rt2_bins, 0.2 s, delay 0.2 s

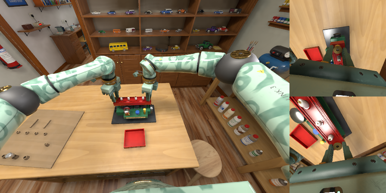R 529 -57 170, 0 -1 -100, 92 -39 0, 29. L 534 143 171, 0 0 -100, 93 -38 0, 29. Base. Camera 128 -6 592, 69 -5 -72, -7 -100 0

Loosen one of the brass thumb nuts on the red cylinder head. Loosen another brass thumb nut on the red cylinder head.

0 128 128 141 128 128 78 160 128 128 140 128 128 78 160 128 128 128
